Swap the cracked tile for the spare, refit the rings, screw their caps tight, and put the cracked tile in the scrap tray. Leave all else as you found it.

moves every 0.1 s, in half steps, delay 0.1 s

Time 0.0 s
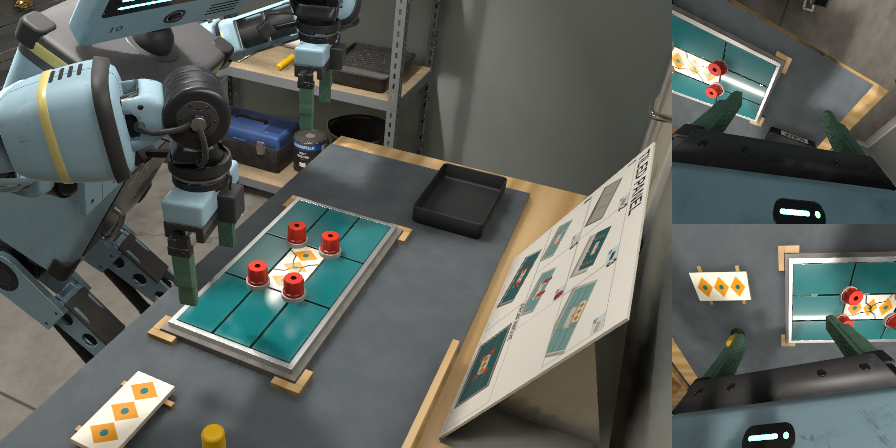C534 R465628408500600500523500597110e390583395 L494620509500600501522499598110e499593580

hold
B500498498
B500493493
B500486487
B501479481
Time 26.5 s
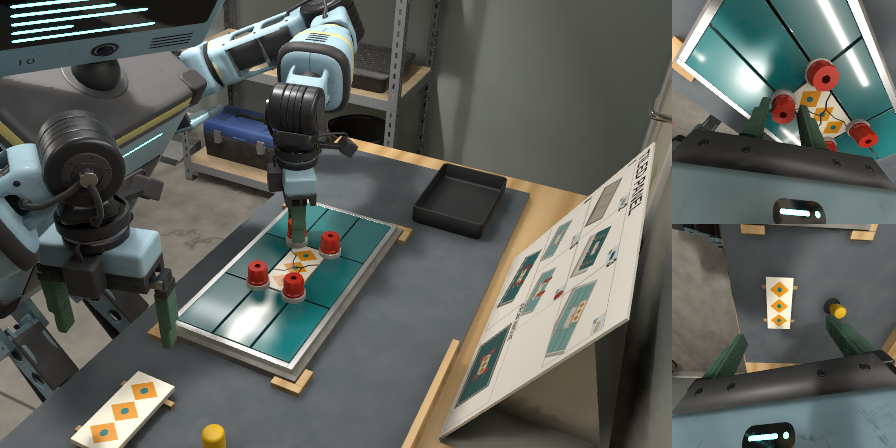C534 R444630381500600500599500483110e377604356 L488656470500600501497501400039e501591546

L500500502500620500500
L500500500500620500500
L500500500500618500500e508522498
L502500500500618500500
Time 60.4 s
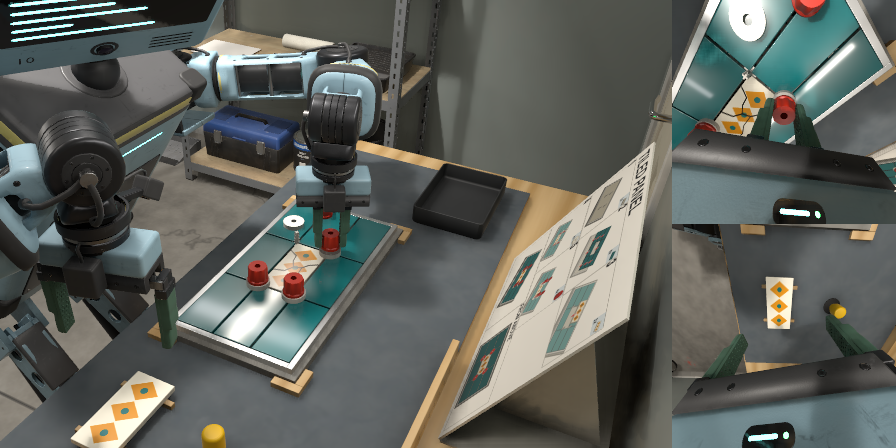C534 R444630381500600500599500483110e377604356 L502656464500600501594500533028e506612540

L500498500500382500500
L500498500500382500500
Re500502500 L500498500500380500500e498486502
L500498500500380500500
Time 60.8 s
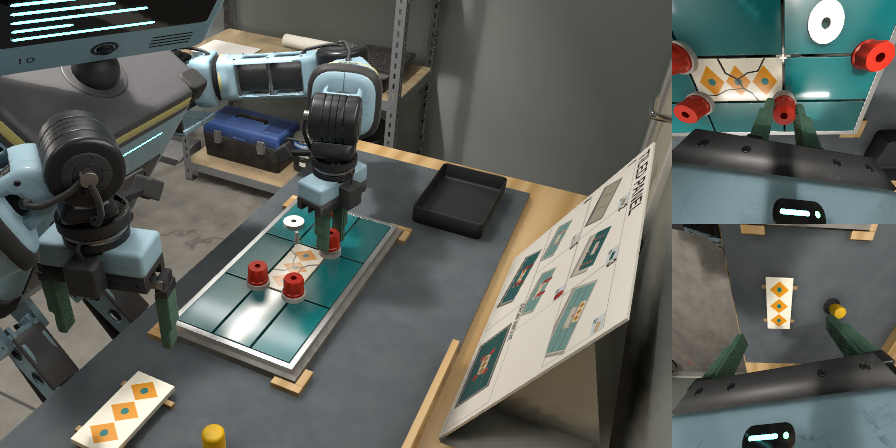C534 R444630381500600500599500483110e377604356 L502656464500600501544499590028e506610540

L500498500500380500500
L500498500500382500500
L500498500500382500500e496480503
L500498498500380500500
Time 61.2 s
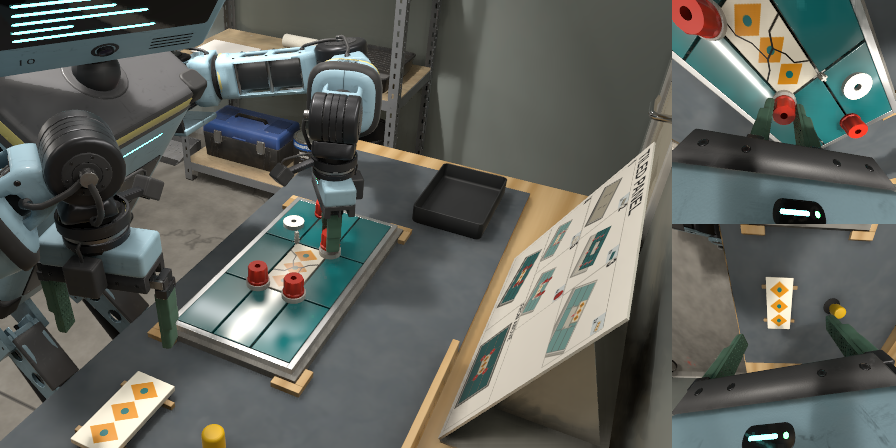C534 R444630381500600500599500483110e377604356 L502656464500600501459499591028e505607541

L500498498500380500500
L500498498500380500500
L500498498500380500500
L500498498500380500500e496482499
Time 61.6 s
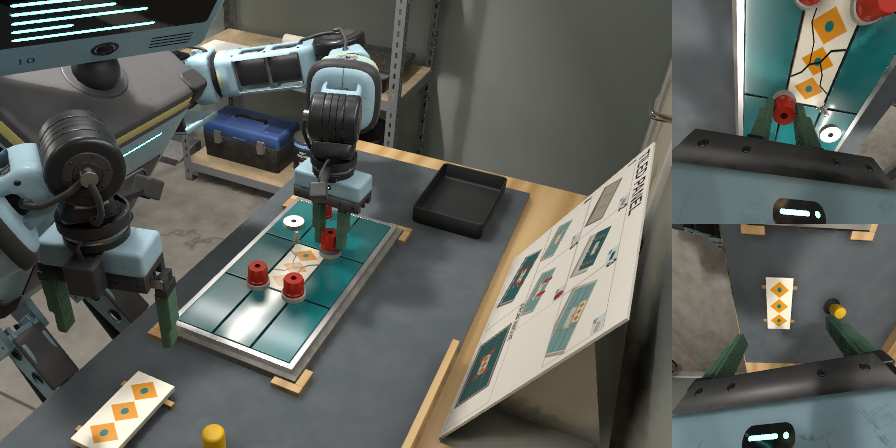C534 R444630381500600500599500483110e377604356 L502656464500600501403500524028e505605541

L500498498500380500500
L500498498500380500500
L500498498500380500500
L500498498500382500500e493478497
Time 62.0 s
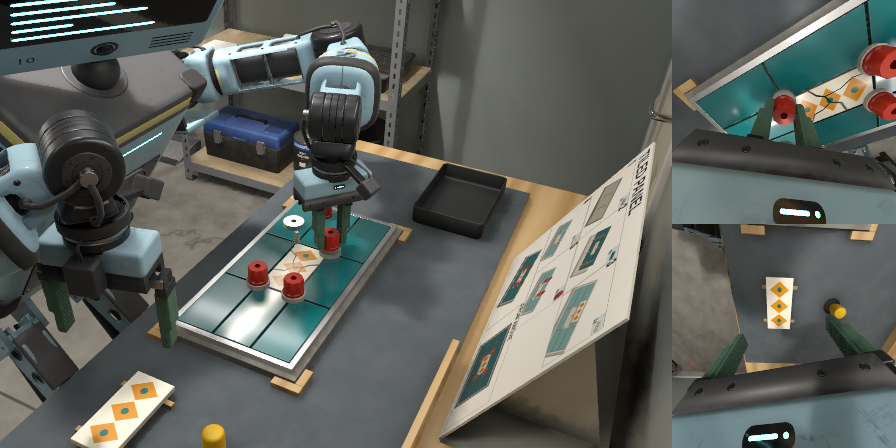C534 R444630381500600500599500483110e377604356 L502656464500600501421500439028e504602541

L500498498500382500500
L500498498500380500500
L500498498500380500500
L500498498500380500500e491476498
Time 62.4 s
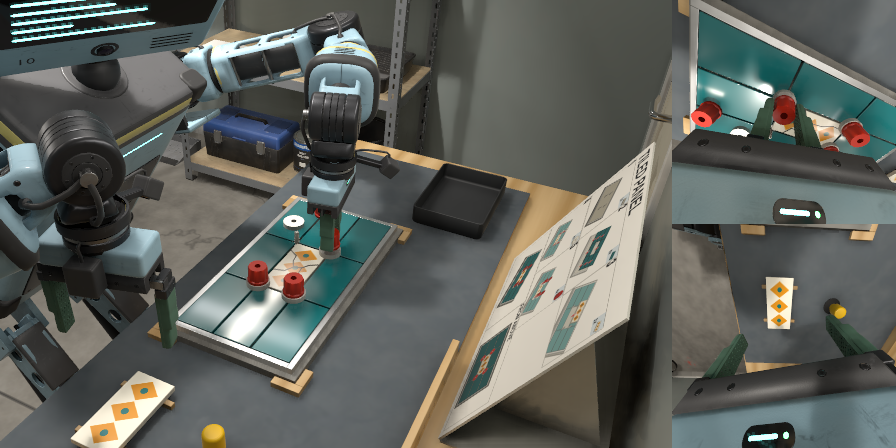C534 R444630381500600500599500483110e377604356 L502656464500600501497501400028e503597541

L500498498500380500500
L500498498500380500500
L498498498500382500500
L498498498500390500515
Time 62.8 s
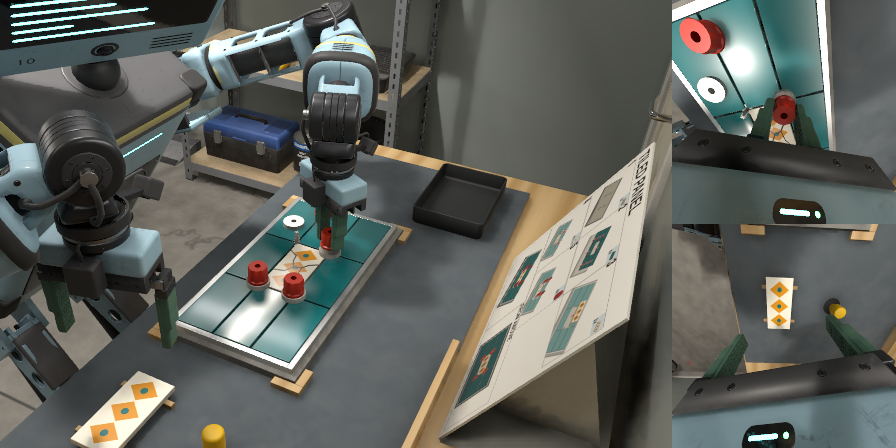C534 R444630381500600500599500483110e377604356 L502656464500600501576500435028e501593541

L498498498500430500511e491480498
L500498498500474500500
hold
L500502500500508500500
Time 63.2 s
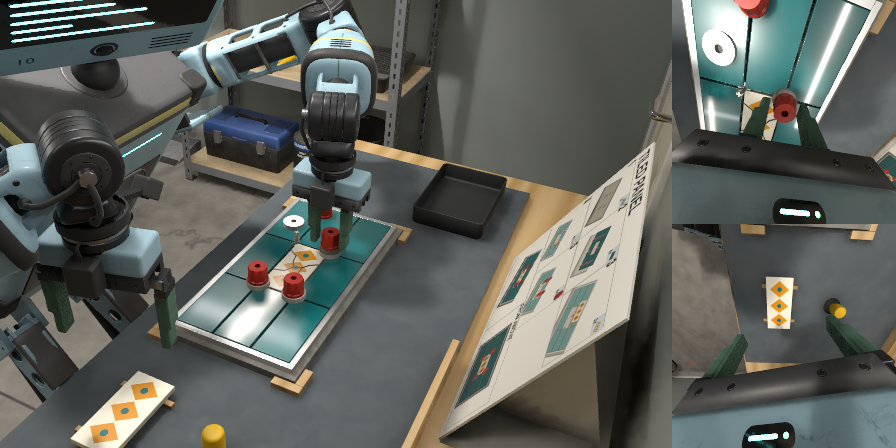C534 R444630381500600500599500483110e377604356 L502655464500600501592500462039e500590540

L500502500500550500500
L500500502500594500500
L500500502500616500500
L500500500500618500500
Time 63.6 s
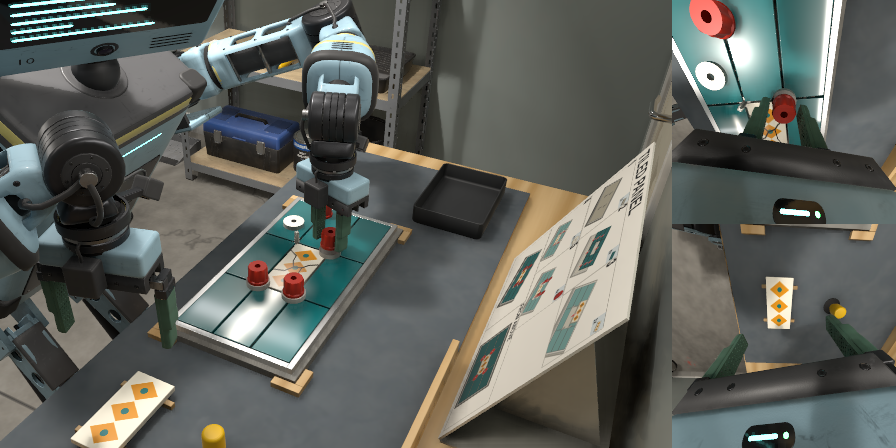C534 R444630381500600500599500483110e377604356 L502655464500600501556501417039e501594541

L500500500500618500500e506518501
L500500500500620500500
L500500500500620500500
L502500500500620500500
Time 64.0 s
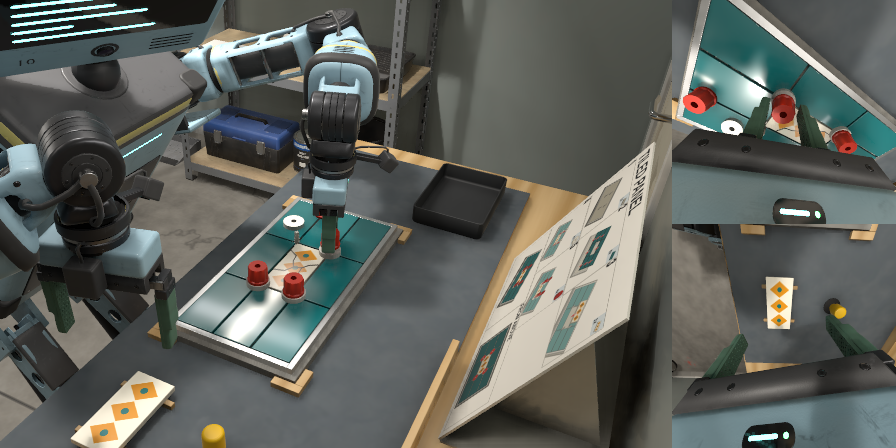C534 R444630381500600500599500483110e377604356 L502655464500600501471501404039e503599541

L502502502500620500500e505514503
L500502500500620500500
L498500500500618500500
L500500500500618500500
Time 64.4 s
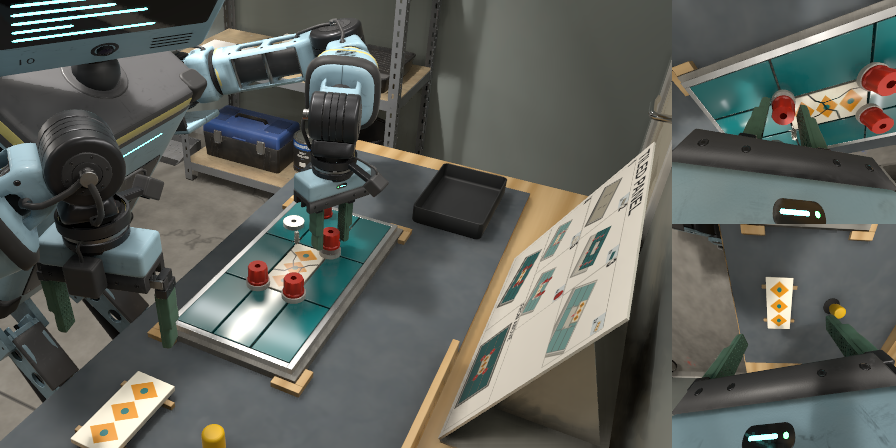C534 R444630381500600500599500483110e377604356 L502656464500600501407500462039e504602541

L502500500500620500500
L500500500500620500500e502508500
L500500500500620500500
L500500500500620500500
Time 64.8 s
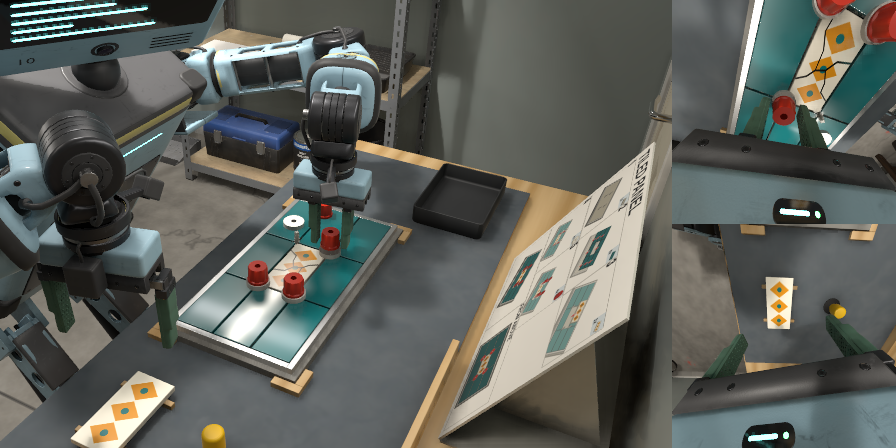C534 R444630381500600500599500483110e377604356 L502655464500600501419500558039e505605541

L500502500500620500500
L500500500500618500500
L500498500500618500500e502510498
L500500502500620500500
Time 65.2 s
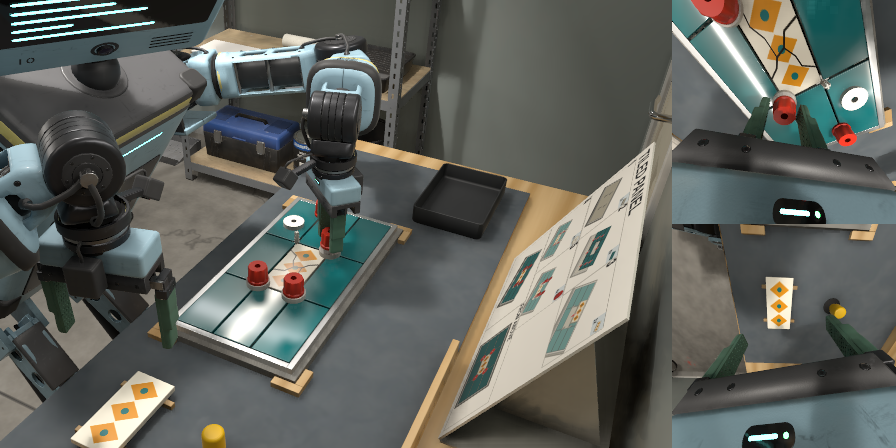C534 R444630381500600500599500483110e377604356 L502655464500600501483499598039e505608540

L500500500500620500500
L500500500500620500500e501508496
L500500500502620500500
L500500500502620500500
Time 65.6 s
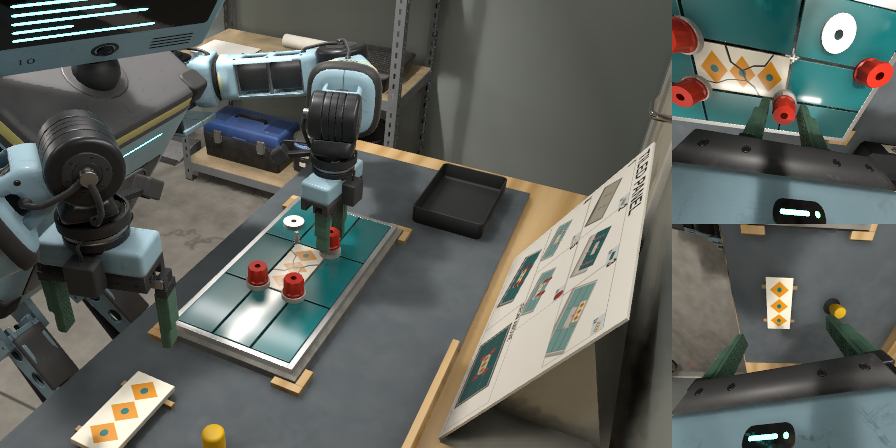C534 R444630381500600500599500483110e377604356 L502655464500600501566499575039e506611540

L500502500500618500500
L500500500500610500461e500502502
L500500502500570500500
L500500500500526500500
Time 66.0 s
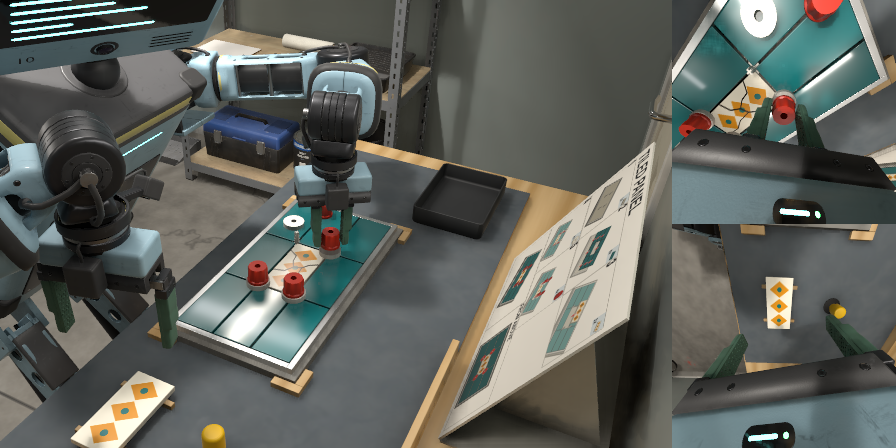C534 R444630381500600500599500483110e377604356 L502655464500600501599500511029e506612540

hold
hold
hold
L500500500500450500500
L500500500500400500500
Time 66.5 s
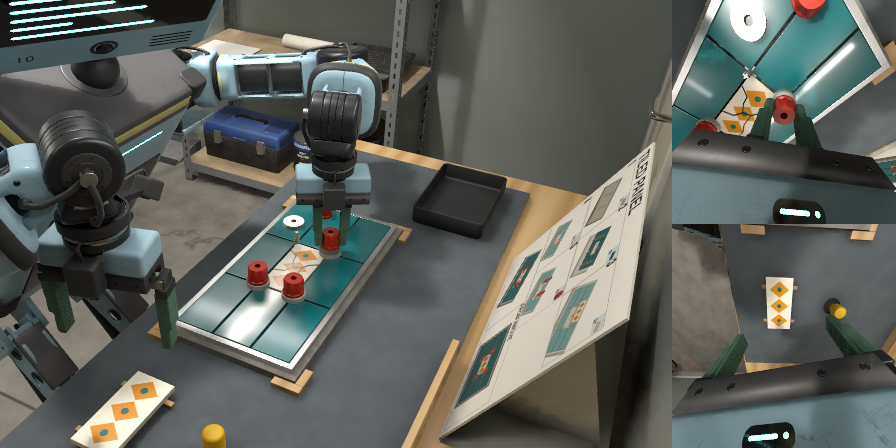C534 R444630381500600500599500483110e377604356 L502655464500600501599500513028e506612540

L500500500500382500500
L500500500500380500500
Re498500500 L500500500500380500500e498486502
L500500500500380500500
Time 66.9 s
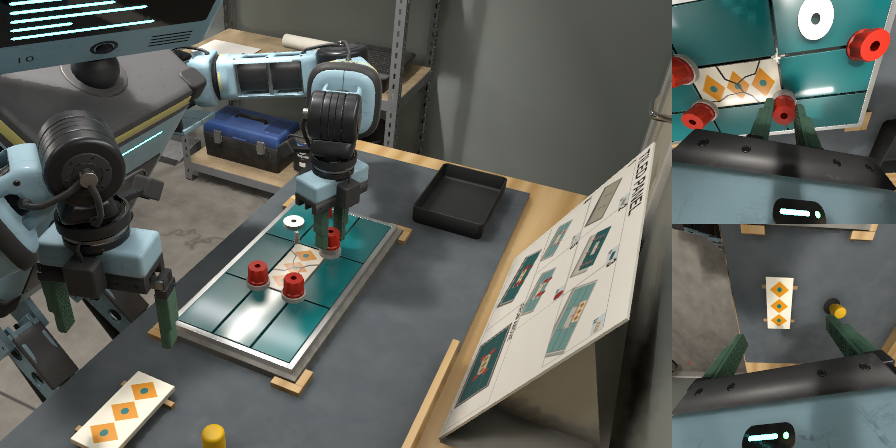C534 R444630381500600500599500483110e377604356 L502655464500600501554499584028e506610540

L500500500500382500500
L500500500500382500500
L500500500500380500500e497482505
L500500500500378500500
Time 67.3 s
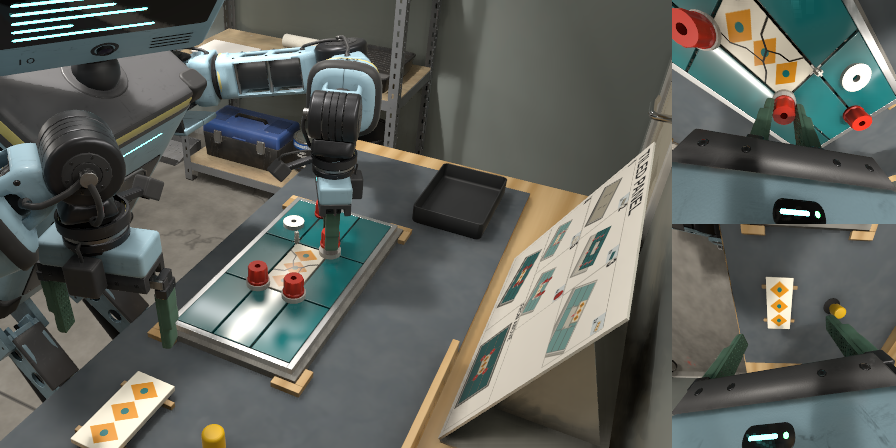C534 R444630381500600500599500483110e377604356 L502655464500600501458499591028e505607540

L500500500500380500500
L500500498500380500500
L500500498500380500500
L500500498500382500500e496484503
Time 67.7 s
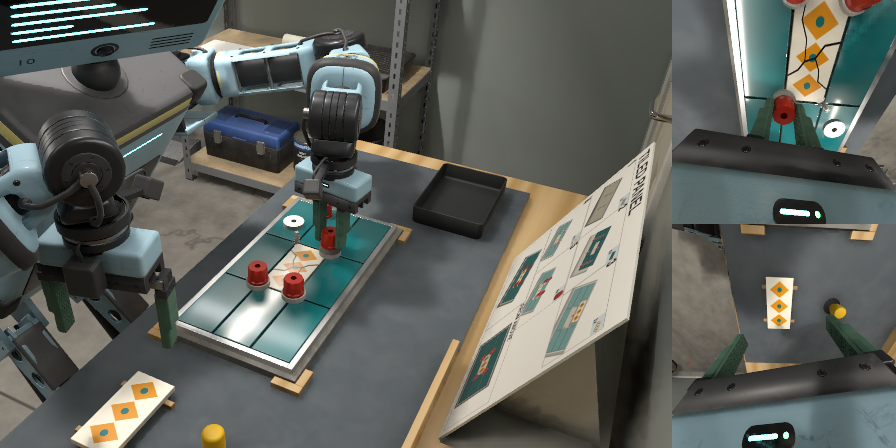C534 R444630381500600500599500483110e377604356 L502655464500600501406500534028e505605541

L500500498500380500500
L500500498500380500500
L500500498500380500500e495480503
L500500498500380500500
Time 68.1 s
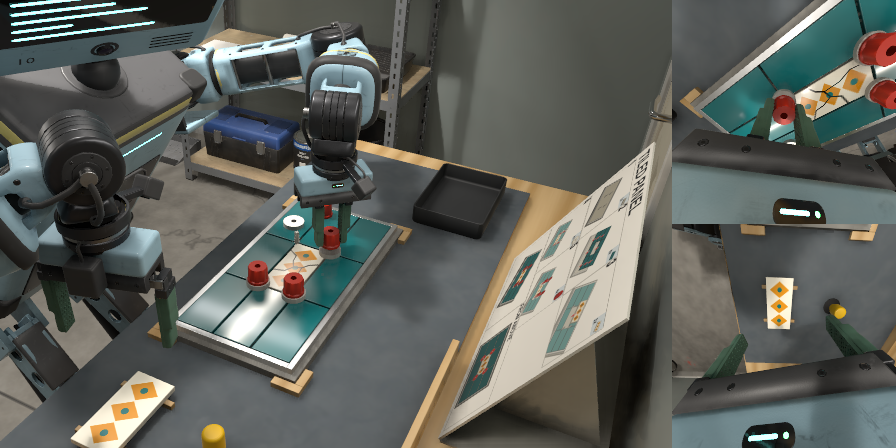C534 R444630381500600500599500483110e377604356 L502655464500600501414500449028e504601541

L500500498500380500500
L498500498500382500500
L498500498500380500500e493480497
L498500498500380500500
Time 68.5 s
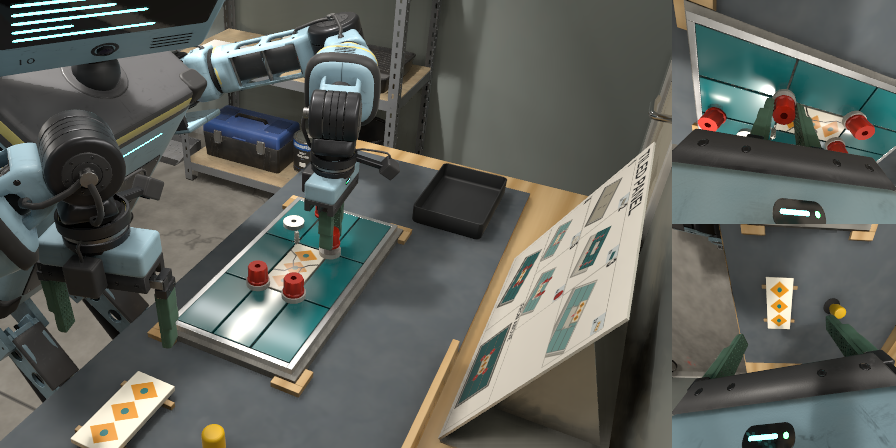C534 R444630381500600500599500483110e377604356 L502655464500600501486501401028e503597541

L498500498500380500500
L498500498500382500500e489472496
L497500496500382500500
L497500496500388500515
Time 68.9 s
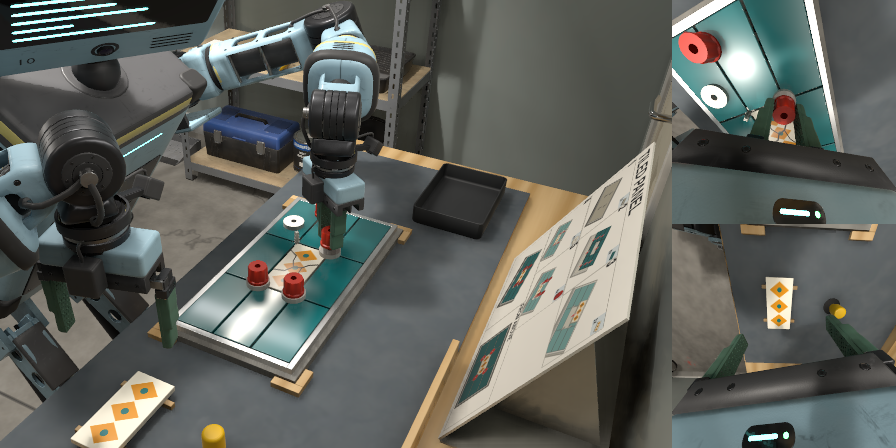C534 R444630381500600500599500483110e377604356 L502655464500600501568500427028e501592541

L497500496500430500511
L500500500500476500500
L500500502500496500500
L500500502500508500500
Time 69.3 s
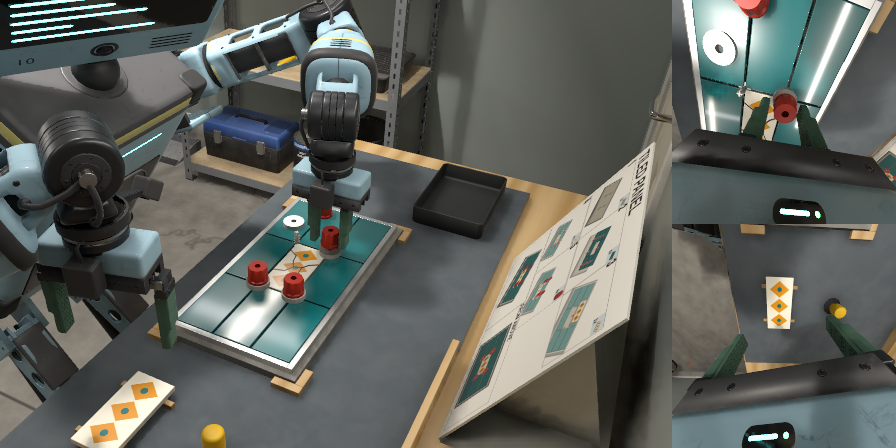C534 R444630381500600500599500483110e377604356 L502655464500600501592500462039e500590540

L500498500500550500500
L500500500500594500500
L502502500500616500500
L502500500500620500500
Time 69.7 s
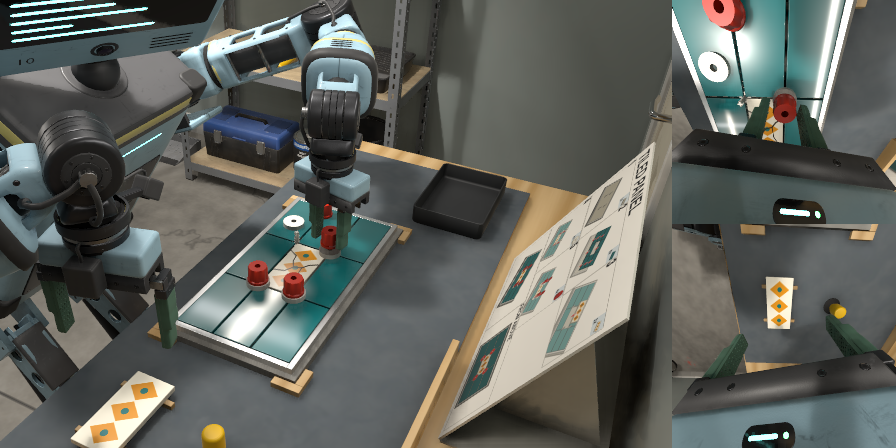C534 R444630381500600500599500483110e377604356 L502655464500600501556501417039e501594541

L500500500500620500500e506516501
L500500500500620500500
L500500500500620500500
L500500500500620500500
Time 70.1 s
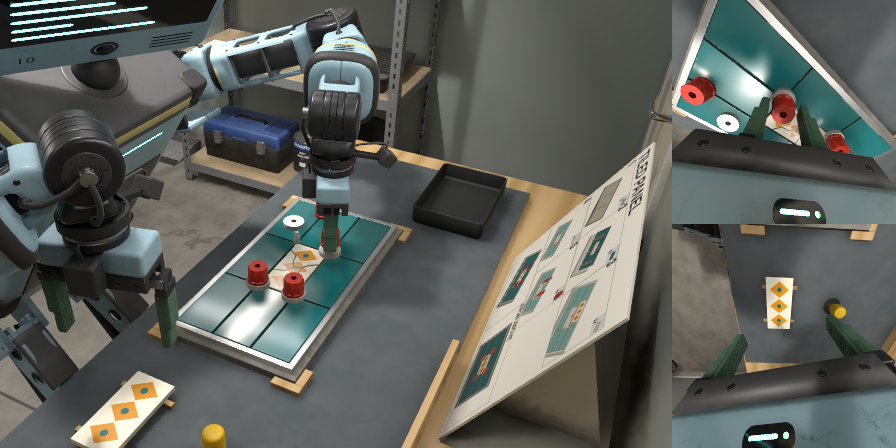C534 R444630381500600500599500483110e377604356 L502655464500600501481501402039e503598541

L500500502500620500500
L500500502500620500500e504516501
L500500500500620500500
L500500500500620500500
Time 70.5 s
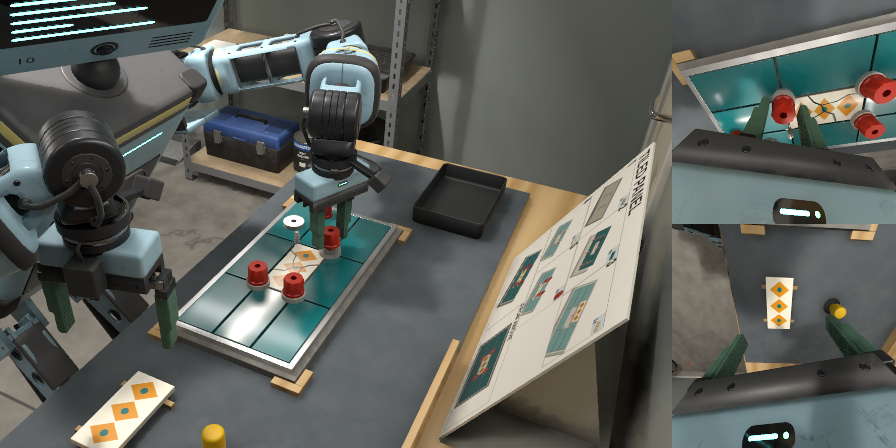C534 R444630381500600500599500483110e377604356 L502655464500600501412500453039e504602541

L500502500500620500500e502510502
L502500500500620500500
L500500500500620500500
L500500500500620500500
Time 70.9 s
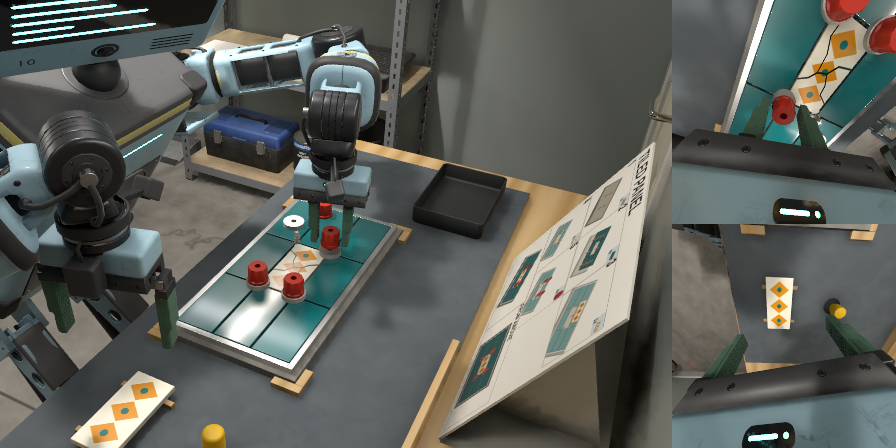C534 R444630381500600500599500483110e377604356 L502655464500600501408500540039e505605540

L500500500500622500500
L500500500500620500500e502508500
L500500500500620500500
L500500500500620500500
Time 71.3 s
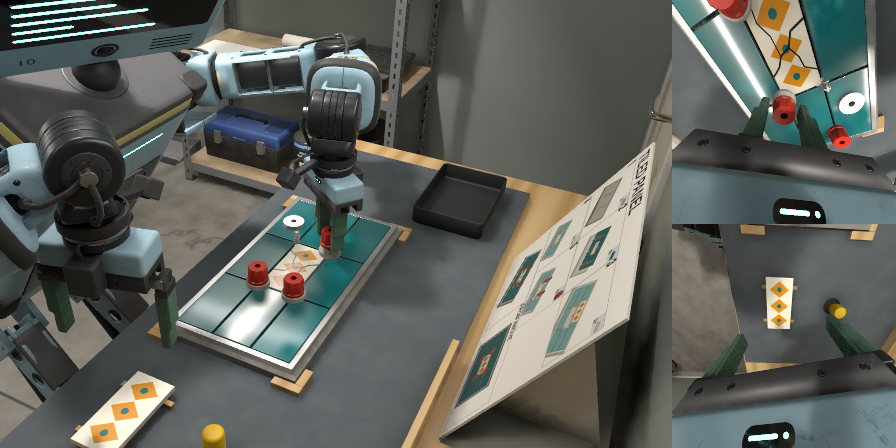C534 R444630381500600500599500483110e377604356 L502655464500600501474500597039e505608540

L500502500500618500500
L500500500500610500461
L500500500502572500500
L500500500502528500500
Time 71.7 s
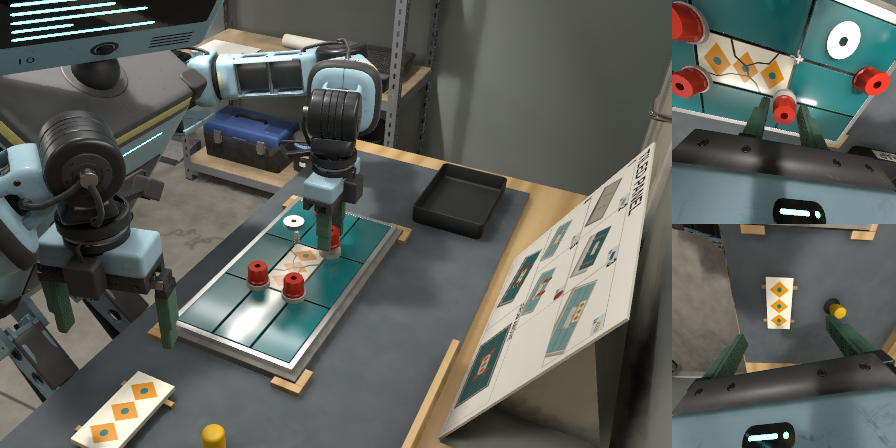C534 R444630381500600500599500483110e377604356 L502655464500600500554500584032e506611540

L500500500500504500500
hold
hold
L500500500500450500500e498488500
Re504506499 L500500500500400500500
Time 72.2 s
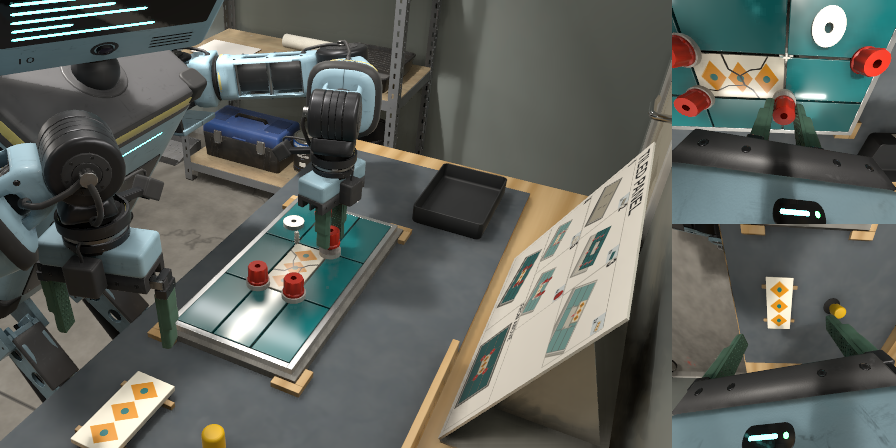C534 R444630381500600500599500483110e377603356 L502655464500600501554499584028e506610540

L500500500500382500500
L500498500500380500500e498488498
L500498500500380500500
L500498500500380500500
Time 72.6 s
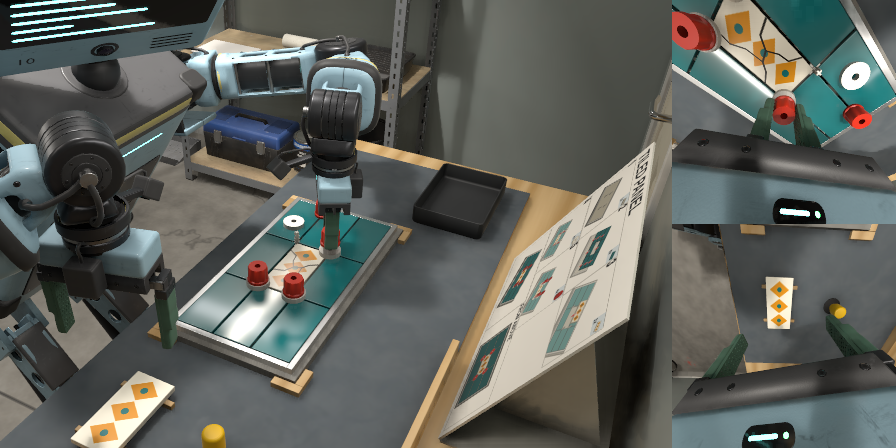C534 R444630381500600500599500483110e377605356 L502655464500600501470499595028e505608540

L500498500500380500500e496480501
L500498500500380500500
L500498500500380500500
L500498500500380500500
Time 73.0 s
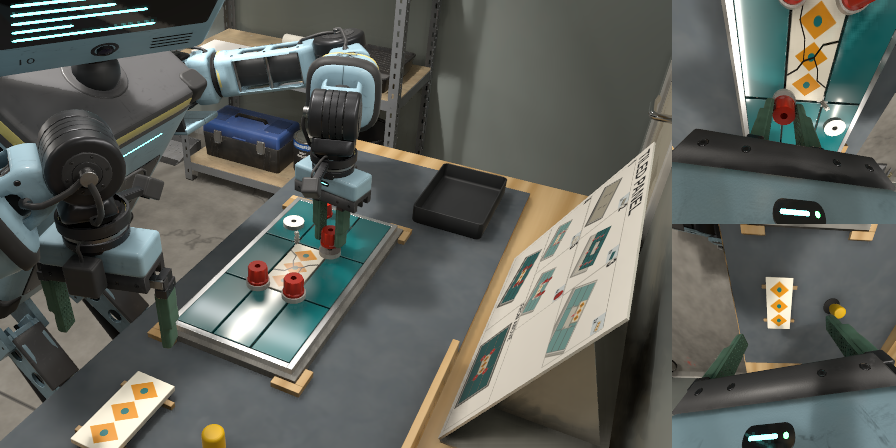C534 R444630381500600500599500483110e377604356 L502655464500600501407500536028e505604541

L500498500500380500500
L500498498500382500500e494478501
L500496498500382500500
L498496498500380500500
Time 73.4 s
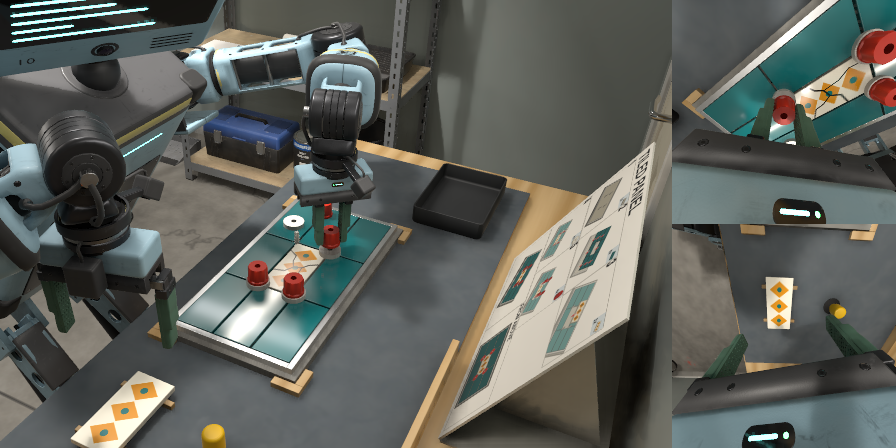C534 R444630381500600500599500483110e377605356 L502655464500600501413500450028e504601541

L498496498500380500500
L498498500500380500500
L498500498500380500500e492476500
L498498498500380500500
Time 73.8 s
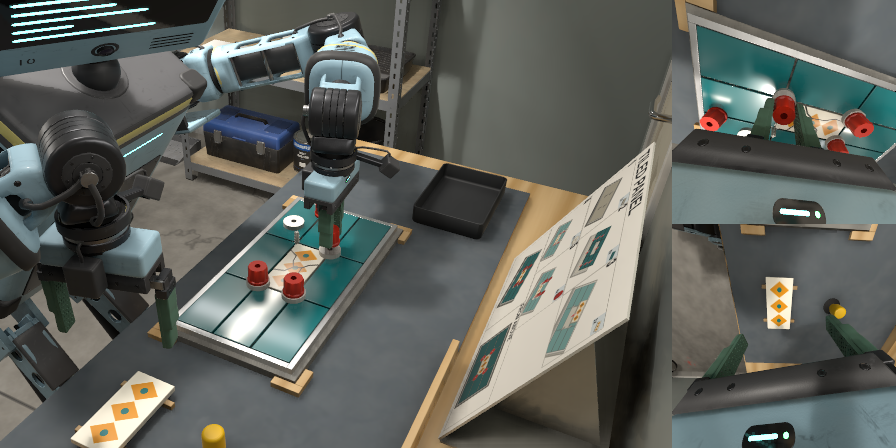C534 R444630381500600500599500483110e377605356 L502654464500600501485501401028e502597541

L498498498500382500500
L498498498500390500500
L500500500500430500500
L502500500500474500500
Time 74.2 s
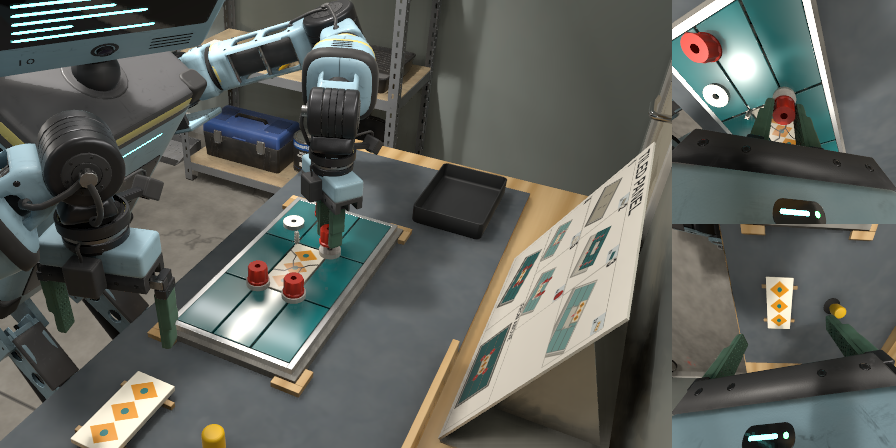C534 R444630381500600500599500483110e377605356 L502654464500600501562500422028e501593541

hold
L500500500
L500496502500500500500
L501480506500496500500
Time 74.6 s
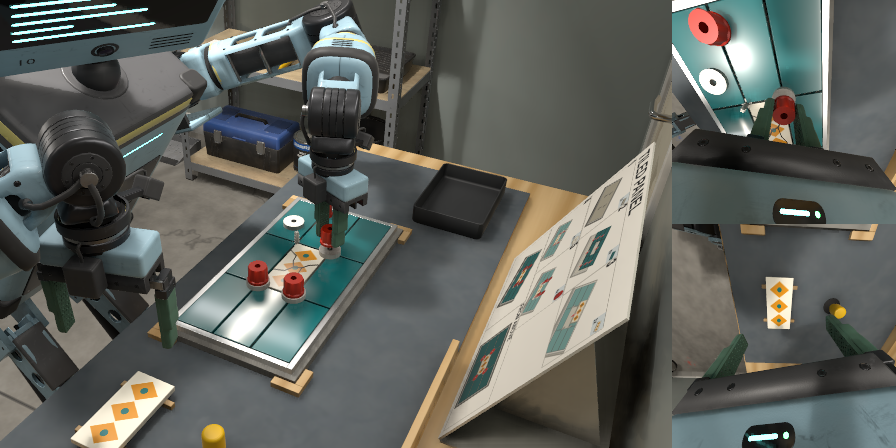C534 R444630381500600500599500483110e377605356 L502654464500600501566500425028e501593541

L507464517500490500500
L521470547500472500500
L536486579500454500500e499486576
L543500593500444500500e497492588
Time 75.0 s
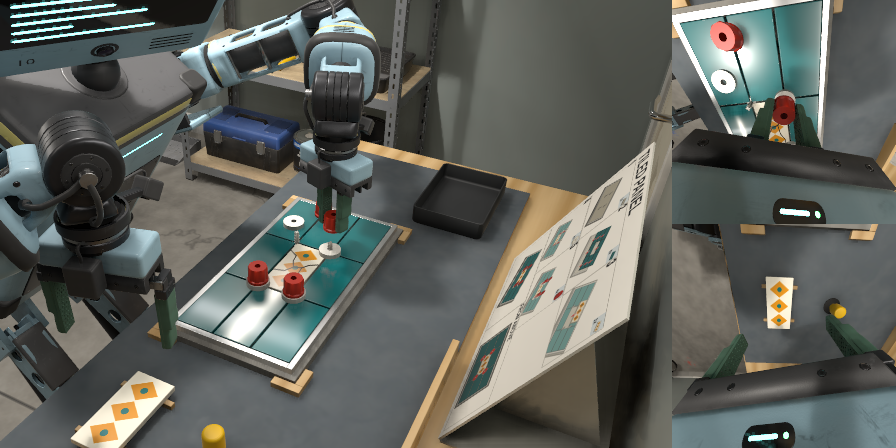C534 R444630381500600500599500483110e377604356 L506648473500600501580500440028e500590550

L540510588500446500500e496502584
L525536556500464500500e502516551
L513558524502484500500e508524519
L505556505e509522502
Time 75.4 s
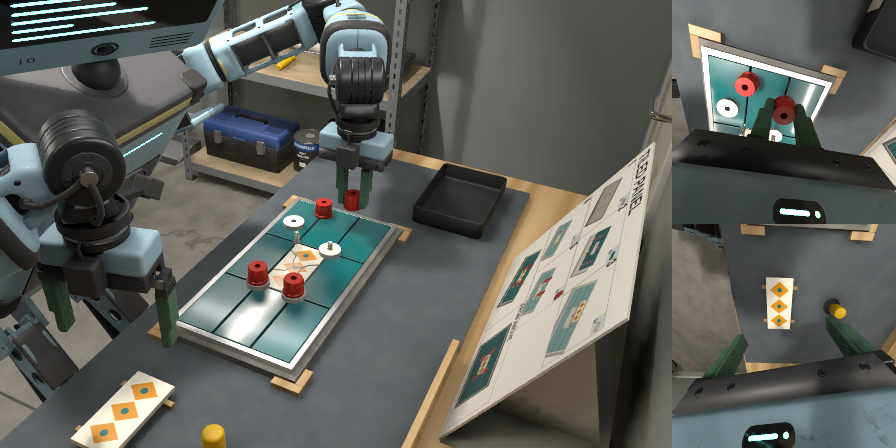C534 R444630381500600500599500483110e377604356 L511653486500600500593500464028e501593562

L502534500500500500500e504510499
L498514500e502506500
hold
L500502500
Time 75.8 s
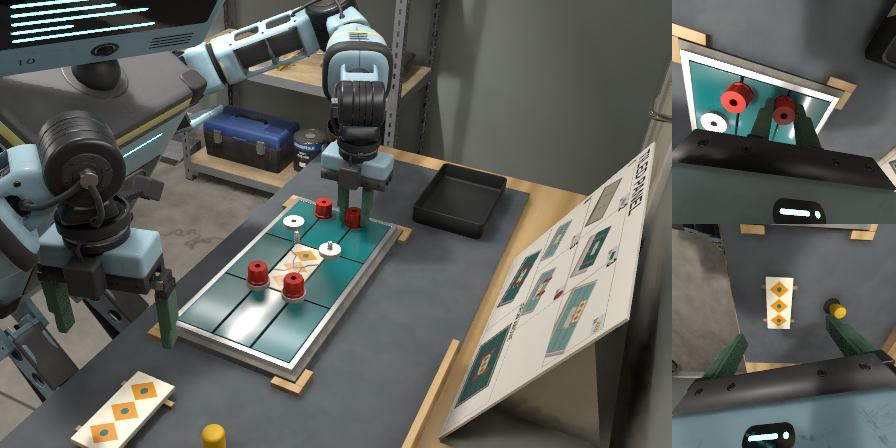C534 R444630381500600500599500483110e377605356 L512659487500600501593500464028e501594562

hold
L500502500500500500515
L500502500500500500512
hold
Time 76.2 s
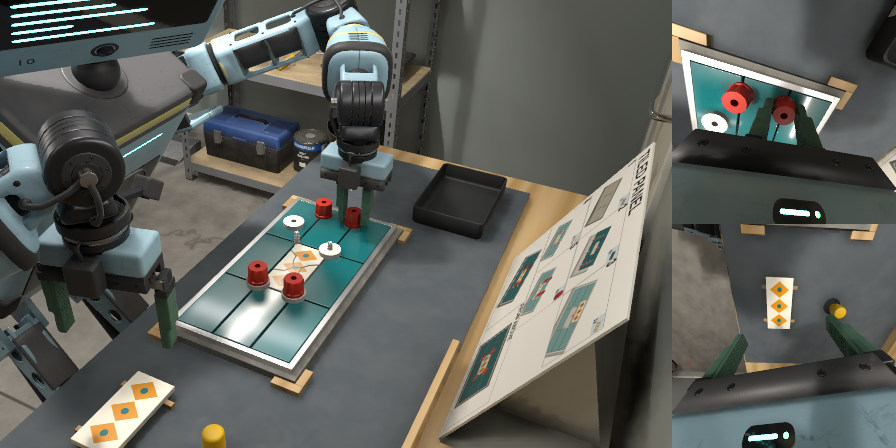C534 R444630381500600500599500483110e377605356 L512660487500600501593500464040e501594562

hold
L500494500
L500474500
L499454494
L487450474
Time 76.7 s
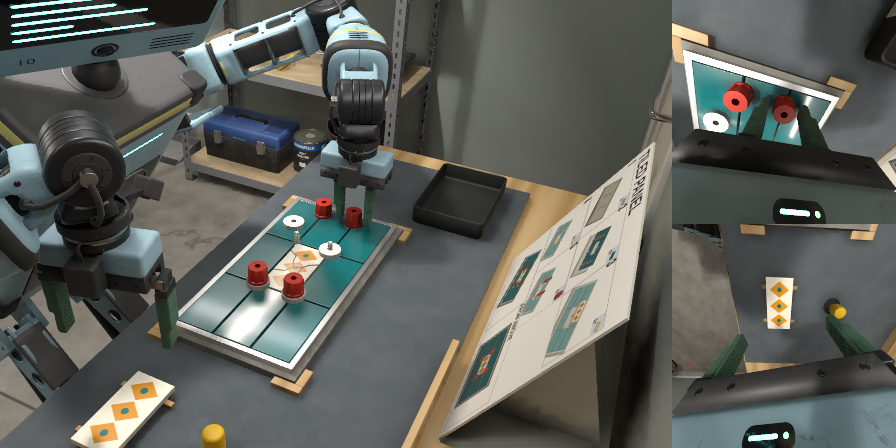C534 R444630381500600500599500483110e377605356 L512656486500600501593500464040e501593562

L475458448500500500507
L465478423500498500500
L460498410
L464506421
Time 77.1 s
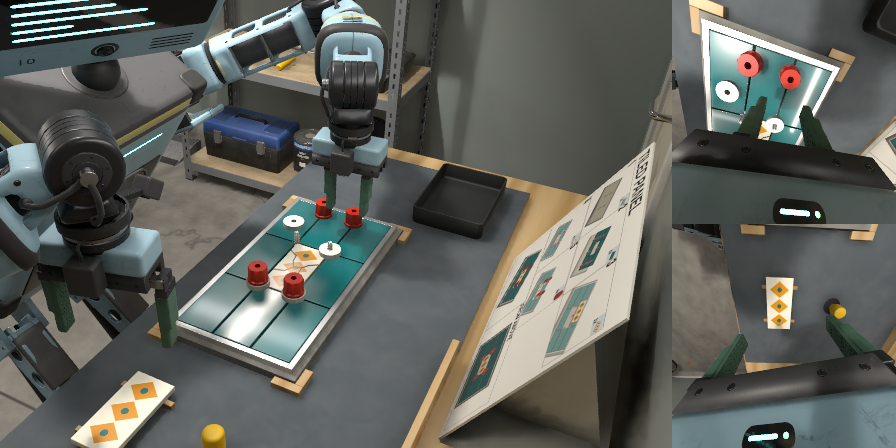C534 R444630381500600500599500483110e377605356 L506649474500600501594500465047e500589548

L475504446500498500500e492492447
L487502474
hold
L500500500
